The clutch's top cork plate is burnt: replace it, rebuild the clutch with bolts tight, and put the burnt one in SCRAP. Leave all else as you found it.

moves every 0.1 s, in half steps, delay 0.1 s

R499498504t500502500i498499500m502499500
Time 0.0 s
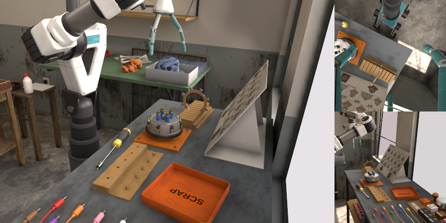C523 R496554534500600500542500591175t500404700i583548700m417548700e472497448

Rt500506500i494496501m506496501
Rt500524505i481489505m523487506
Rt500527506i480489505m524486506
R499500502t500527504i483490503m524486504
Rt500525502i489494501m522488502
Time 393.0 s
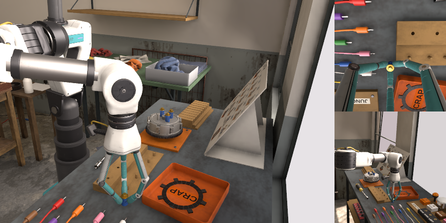C523 R478617379500600500578500563013t500487700i511506699m489507699e387530377

R506454535499466502500
R513454568500432500500e519480505
R520454599500398500500e528474506
R524452622500372500500
R526452634500358500500
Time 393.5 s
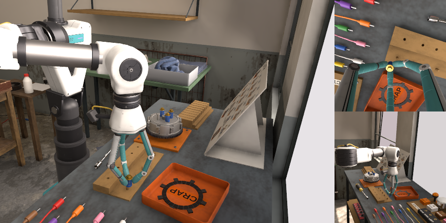C523 R480608389500600500548500588013t500487700i511506699m489507699e388526378

R528452638500354500500e551474512
R528452638502352501500t500504498e559472515
R529452639502352501500i495496498m506497498e568470520
R528452640502352501500e571472522
R528452640500352500500e575470528
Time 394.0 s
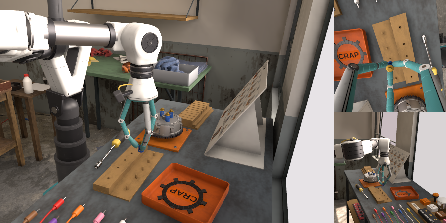C523 R486599416500600500451500587013t500487699i511506699m489507699e400520381

R526452639500352500500
R526452639500352500500
R526454639502352501500e585478540
R526458639502352501500e589482546
R528466640502352501500e592486551
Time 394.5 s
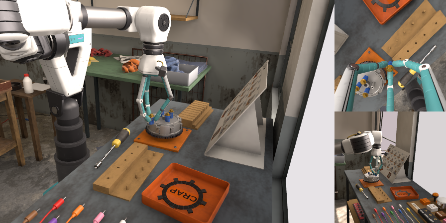C523 R491590444500600499400500503013t500487699i511506699m489507699e417514388

R524484630500364500500i494498498e583498546
R521504607501386498500
R514522574501420498500
R507530541503454500500
R501528516
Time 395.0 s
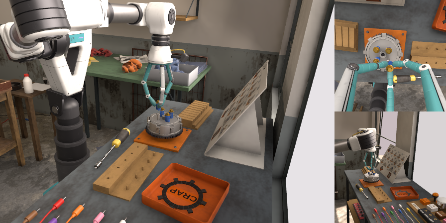C523 R496589466500600499429500429013t500487699i511507699m489507699e434513398

hold
hold
hold
hold
R499500504
R500502503
